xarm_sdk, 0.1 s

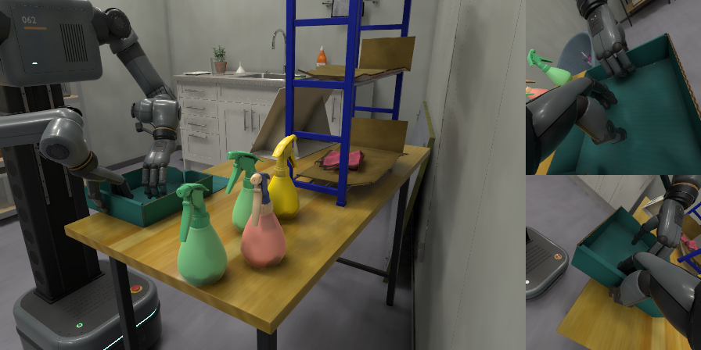R 446 -130 20, -3 -9 -100, 0 100 -9, 4, tips 18 48 119, 26 68 124, 6 69 123, -15 70 120. L 467 19 32, -1 1 -100, -50 86 1, 52, tips 17 -13 124, 27 -81 125, 6 -81 125, -16 -82 121. Base. Camera 1250 -613 413, -53 78 -34, 83 56 -1
right.set_servo_cartesian([445.6, -129.5, 20.3, -175.1, -1.7, -180.0])
right.set_gripper_position(38)
right.move_thumb(17.7, 48.2, 119.4)
right.move_index(25.5, 68.5, 123.7)
right.move_middle(5.6, 69.5, 123.3)
right.move_ring(-14.6, 69.6, 120.2)
left.set_servo_cartesian([467.4, 18.8, 32.4, 179.3, -0.2, -149.8])
left.set_gripper_position(457)
left.move_thumb(17.0, -12.6, 123.6)
left.move_index(26.6, -80.8, 124.7)
left.move_middle(5.6, -80.6, 124.9)
left.move_ring(-15.7, -81.6, 121.1)
base.move(0.0, 0.0, 0.0)

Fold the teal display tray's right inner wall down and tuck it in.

right.set_servo_cartesian([445.7, -129.5, 20.2, -175.0, -1.6, -180.0])
right.set_gripper_position(4)
right.move_thumb(20.9, 65.7, 109.4)
right.move_index(24.5, 51.7, 118.5)
right.move_middle(5.6, 62.9, 121.1)
right.move_ring(-14.7, 66.1, 119.4)
left.set_servo_cartesian([467.0, 18.7, 20.8, 179.4, -0.1, -149.7])
left.set_gripper_position(463)
left.move_thumb(16.8, -12.3, 123.8)
left.move_index(26.2, -81.3, 125.1)
left.move_middle(5.6, -80.9, 124.9)
left.move_ring(-16.0, -81.6, 121.1)
